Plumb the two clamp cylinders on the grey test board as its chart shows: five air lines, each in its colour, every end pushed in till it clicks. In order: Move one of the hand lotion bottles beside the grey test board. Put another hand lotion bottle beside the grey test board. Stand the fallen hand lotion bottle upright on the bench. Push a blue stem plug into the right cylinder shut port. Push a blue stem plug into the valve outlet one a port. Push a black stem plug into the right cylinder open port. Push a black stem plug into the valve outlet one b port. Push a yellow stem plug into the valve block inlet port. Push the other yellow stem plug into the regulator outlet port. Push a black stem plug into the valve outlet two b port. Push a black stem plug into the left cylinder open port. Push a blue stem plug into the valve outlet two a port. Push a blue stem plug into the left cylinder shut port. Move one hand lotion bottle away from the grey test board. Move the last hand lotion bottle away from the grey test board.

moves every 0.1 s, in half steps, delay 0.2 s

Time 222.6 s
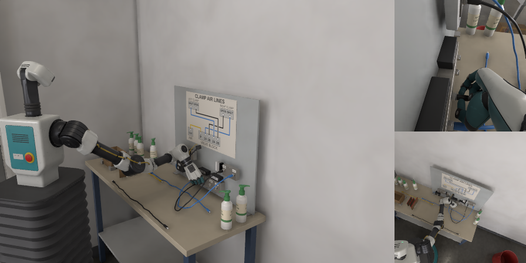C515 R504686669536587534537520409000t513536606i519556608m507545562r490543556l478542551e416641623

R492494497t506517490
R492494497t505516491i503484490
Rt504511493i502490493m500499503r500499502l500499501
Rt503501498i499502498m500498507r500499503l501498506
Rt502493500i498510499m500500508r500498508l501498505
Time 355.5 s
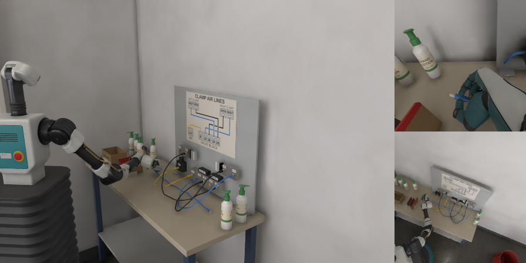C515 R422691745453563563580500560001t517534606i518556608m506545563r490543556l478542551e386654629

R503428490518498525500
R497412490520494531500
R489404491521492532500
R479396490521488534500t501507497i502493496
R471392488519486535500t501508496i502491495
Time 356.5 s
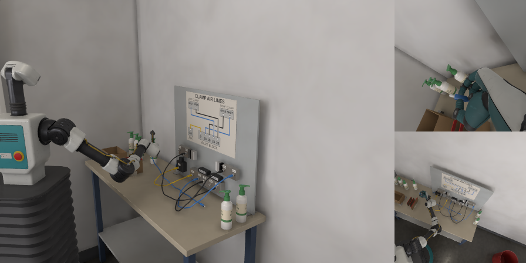C515 R413648741424512564565520573001t517535606i519556608m506545563r490543556l478542551e406641615

R442398478510474521500
R444398476511472517500t502514493
R444400474511472513500
R446398470513472511500
R448400470513472509500
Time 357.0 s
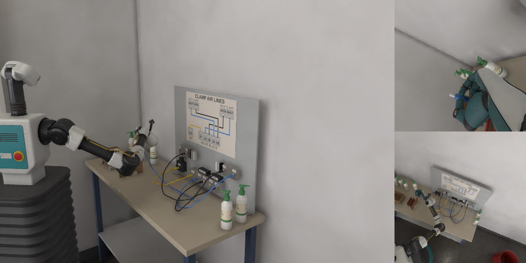C515 R399622735411492546543522588001t517535606i519556608m506545563r490543556l478542551e414631613

R449396468515472507500
R449396466516474505500
R453394466516476503500
R457396465516476501500
R457394465514476501500t502512494i503489493
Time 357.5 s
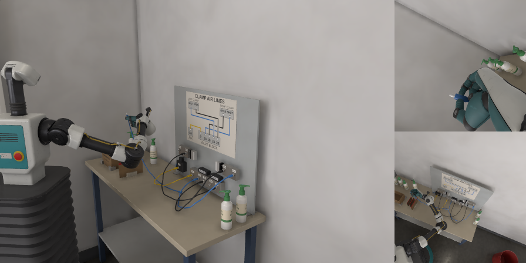C515 R387596726404482523521513597001t516535606i519556608m506545563r490543556l478542551e418621613

R459394467512480499500t501510495i502490494
R464390473512484497500t502512494i503489493
R466384477510486497500t501511495i502490494
R473384486506492496500t502512494i503489493
R479384494504500496500t502513493i503487492
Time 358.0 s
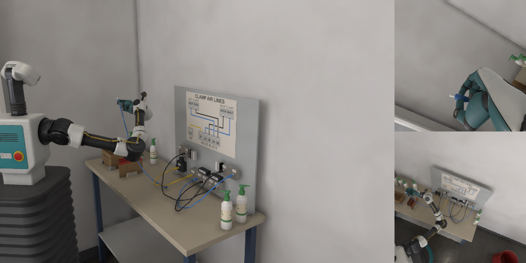C515 R377570718402481504503502600001t516535606i519556608m506545563r490543556l478542551e419616621

R488396499502506498500t502514493
R492412503500510500500
R496436504500510502500t502512494i503488493
R496454502500508502500t501508496i502491495
R498476500t501506497i501493496
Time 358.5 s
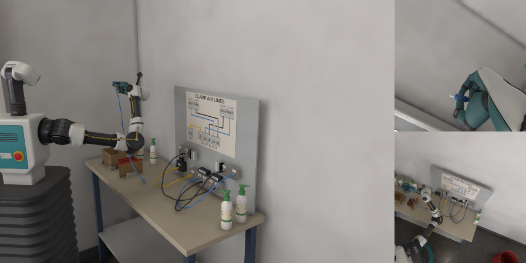C515 R374545717402483505505500600001t516535606i519556608m506545563r490543556l478542551e414613634

R498488498
hold
R496496498
hold
hold
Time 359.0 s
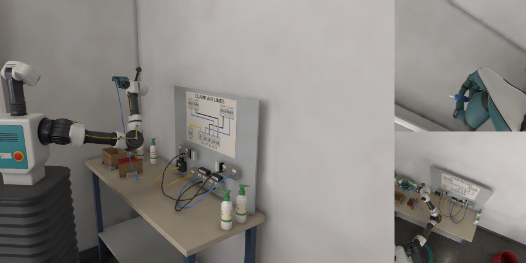C515 R375541718402483508508500600001t516534606i519556608m506545563r490543556l478542551e414612636

hold
hold
hold
B499499500
B495495500
B491489500
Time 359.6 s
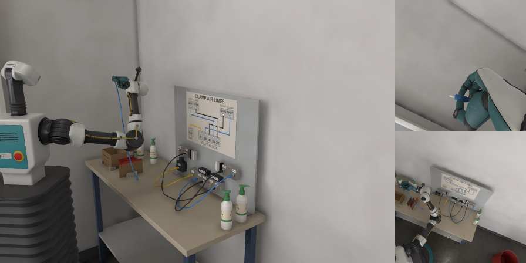C515 R374541718402483508508500600001t516534606i519556608m506545563r490543556l478542551e414612636

B486484501
B482479501
B478475501
B475472501
B473470502
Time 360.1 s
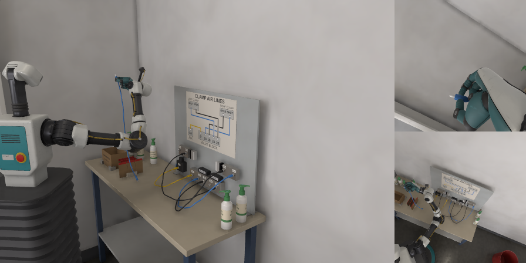C515 R383541709402483508508500600001t516534606i519556608m506545563r490543556l478542551e422612627

B472468502
B471467501
B472468501
B473469501
B476472501
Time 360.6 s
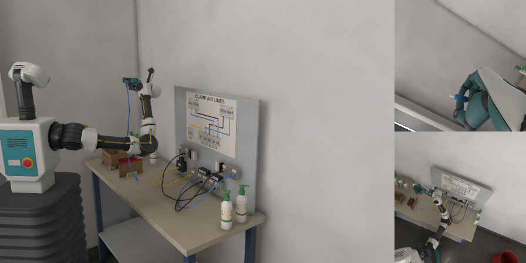C515 R398541694402482507507500600001t516534606i519556608m506545563r490543556l478542551e437612612

B478475501
B481479501
B485483501
B490489501
B495494500
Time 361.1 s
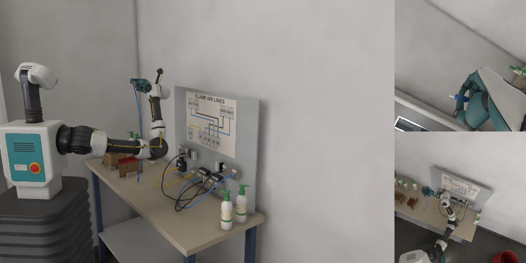C515 R409541682402483507507500600001t516534606i519556608m506545563r490543556l478542551e448612602

hold
hold
Rt500507497
hold
hold
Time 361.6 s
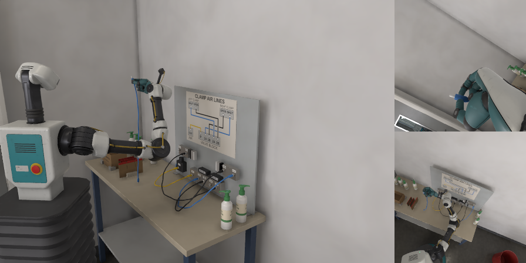C515 R409541681402483507507500600001t516534606i519556608m506545563r490543556l478542551e450612600

hold
hold
hold
hold
R496496498
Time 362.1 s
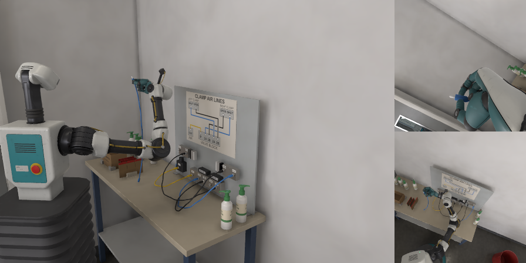C515 R410541681402482507507500600001t515534607i519556608m506545563r490543556l478542551e450612600

hold
hold
hold
hold
hold
